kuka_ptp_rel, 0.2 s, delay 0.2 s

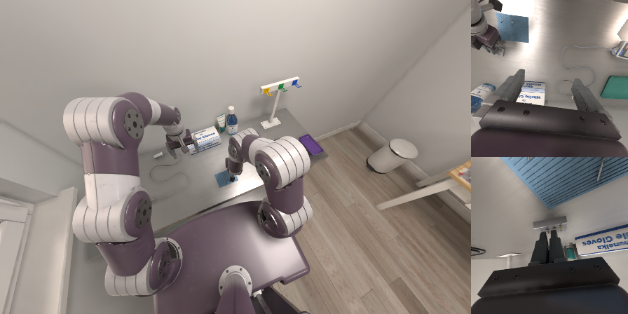R joints -11 29 84 59 31 -36 -6, 481 -179 36, 65 -19 -74, 28 96 0, 8. L joints -18 32 8 98 0 42 18, 463 57 253, 0 0 -100, 0 100 0, 94. Torso joints 817. Camera 8 -23 858, 50 -18 -85, -33 -94 0

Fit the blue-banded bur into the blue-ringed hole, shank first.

R: PTP_REL {A1 -0.25, A2 -4.69, A3 -0.60, A4 4.86, A5 0.58, A6 0.38, A7 -0.42}
R: GRIP(9.1)
L: PTP_REL {A1 0.00, A2 -0.08, A3 0.36, A4 -0.16, A5 0.00, A6 -0.13, A7 0.01}
SET_torso({t1 1.1})
